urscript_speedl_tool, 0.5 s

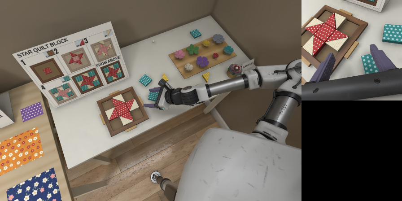R 15 744 333, -72 65 24, 31 0 95, 75. Base. Camera 814, 3 92 39, 100 -3 0

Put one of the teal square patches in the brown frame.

speedl(in_tool([-0.040, 0.075, -0.021, 0.00, 0.00, 0.00]), a=5)
rq_move(82)
set_base([0.000, 0.000, 0.000])
